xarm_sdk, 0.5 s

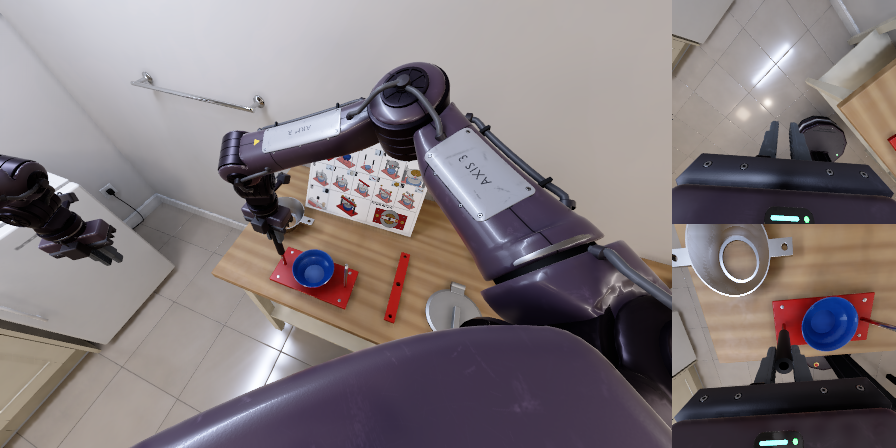R 527 11 178, 0 0 -100, -65 -76 0, 20. L 597 421 180, -1 0 -100, 1 -100 0, 15. Base. Head -20 53. Camera 128 -22 729, 56 -20 -80, -34 -94 0
right.set_servo_cartesian([526.5, 11.3, 178.2, 179.8, -0.1, -40.9])
right.set_gripper_position(156)
left.set_servo_cartesian([596.7, 421.1, 180.4, 179.7, 0.4, 0.3])
left.set_gripper_position(116)
base.move(0.0, 0.0, 0.0)
head.move(-19.6, 53.2)

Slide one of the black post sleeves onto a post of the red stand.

right.set_servo_cartesian([526.9, 12.0, 103.6, 179.7, 0.0, -41.1])
right.set_gripper_position(2)
left.set_servo_cartesian([596.8, 420.7, 180.4, 179.8, 0.4, 0.3])
base.move(-0.1, -0.1, 0.0)
